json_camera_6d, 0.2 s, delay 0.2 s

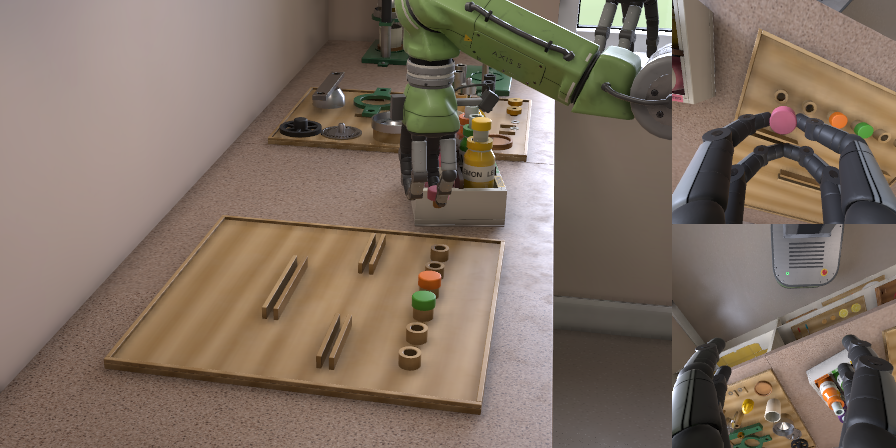R 444 -255 1508, 0 92 40, -57 33 -75, 126, tips 18 -74 147, 18 74 147, -18 74 147, -18 -74 147. L 118 -41 1295, -1 92 40, 14 40 -91, 20, tips 18 17 145, 18 -19 146, -18 -4 140, -18 4 140. Base. Camera 591, 0 -92 -40
{"right": {"position": [0.444, -0.255, 1.508], "rotation": [0.822, 0.228, -0.522, -0.570, 0.330, -0.753], "gripper": 0.126, "thumb": [0.018, -0.074, 0.147], "index": [0.018, 0.074, 0.147], "middle": [-0.018, 0.074, 0.147], "ring": [-0.018, -0.074, 0.147]}, "left": {"position": [0.118, -0.041, 1.295], "rotation": [0.990, -0.051, 0.132, 0.142, 0.396, -0.907], "gripper": 0.020, "thumb": [0.018, 0.017, 0.145], "index": [0.018, -0.019, 0.146], "middle": [-0.018, -0.004, 0.140], "ring": [-0.018, 0.004, 0.140]}, "base": [0.000, 0.000, 0.000]}

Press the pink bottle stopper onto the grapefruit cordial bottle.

{"right": {"position": [0.444, -0.255, 1.508], "rotation": [0.822, 0.228, -0.522, -0.570, 0.330, -0.752], "gripper": 0.126, "thumb": [0.018, -0.074, 0.147], "index": [0.018, 0.074, 0.147], "middle": [-0.018, 0.074, 0.147], "ring": [-0.018, -0.074, 0.147]}, "left": {"position": [0.128, -0.131, 1.341], "rotation": [0.936, -0.140, 0.324, 0.353, 0.377, -0.857], "gripper": 0.006, "thumb": [0.018, -0.026, 0.115], "index": [0.018, 0.038, 0.096], "middle": [-0.018, 0.036, 0.103], "ring": [-0.018, -0.036, 0.103]}, "base": [0.000, 0.000, 0.000]}
